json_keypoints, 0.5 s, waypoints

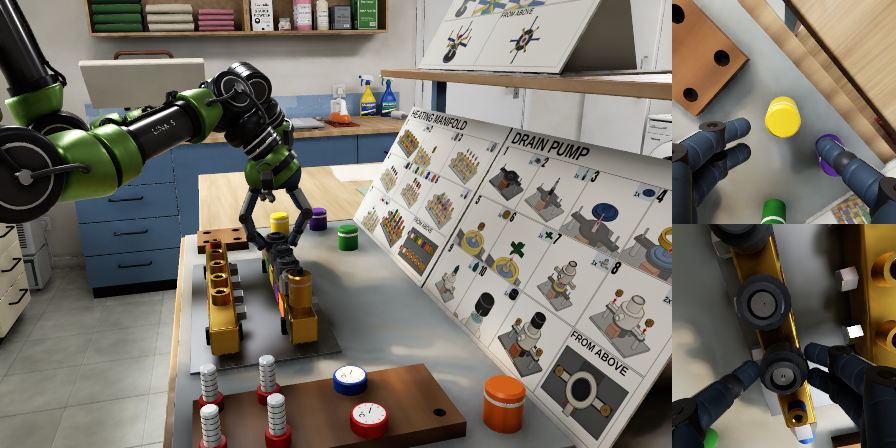R 509 94 91, -1 -1 -100, -99 16 1, 36, tips 0 -28 145, 12 25 147, -12 26 147. L 553 358 108, 0 0 -100, 76 65 0, 54, tips 0 36 145, 12 -35 146, -12 -35 146. Base. Camera 404 -755 377, 23 93 -30, 97 -25 -2
{"right": {"points": [510.7, 95.1, 211.2, 536.9, 89.9, 90.9, 481.2, 98.7, 91.6], "thumb": [0.0, -28.3, 145.4], "index": [11.5, 24.7, 146.9], "middle": [-11.5, 25.6, 146.9]}, "left": {"points": [553.1, 358.4, 227.8, 581.3, 382.3, 107.9, 525.3, 334.7, 107.8], "thumb": [0.0, 35.7, 145.3], "index": [11.5, -35.3, 146.3], "middle": [-11.5, -34.6, 146.4]}, "base": [0.0, 0.0, 0.000]}

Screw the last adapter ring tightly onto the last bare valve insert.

{"right": {"points": [510.9, 95.4, 212.6, 533.7, 97.0, 92.5, 486.7, 93.6, 92.7], "thumb": [0.0, -22.6, 144.6], "index": [11.5, 18.7, 146.9], "middle": [-11.5, 19.6, 146.9]}, "left": {"points": [553.2, 358.8, 227.7, 581.6, 382.6, 107.8, 525.3, 335.0, 107.6], "thumb": [0.0, 35.2, 145.0], "index": [11.5, -35.4, 146.2], "middle": [-11.5, -34.6, 146.5]}, "base": [0.1, 0.0, 0.000]}
